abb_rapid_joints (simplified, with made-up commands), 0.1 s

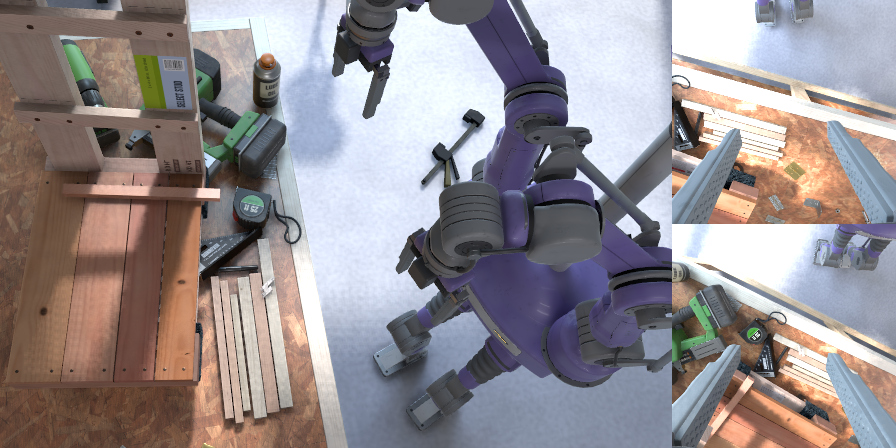R joints 36 4 32 5 84 -36, 266 -348 482, 0 0 -100, 0 100 0, 80. L joints -32 13 40 -4 83 32, 349 -26 437, 0 0 -100, 0 100 0, 80. Torso joints 287. Camera 721 128 1324, -32 -31 -89, -84 53 12
T_ROB_R: MoveAbsJ [35.9,3.8,32.4,4.6,83.7,-36.2], v10, fine, tool0;
T_ROB_R: g_MoveTo 80.0;
T_ROB_L: MoveAbsJ [-31.9,13.2,40.2,-4.1,83.4,32.1], v10, fine, tool0;
T_ROB_L: g_MoveTo 80.0;
Set_torso [286.9];

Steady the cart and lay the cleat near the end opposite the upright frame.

! wait
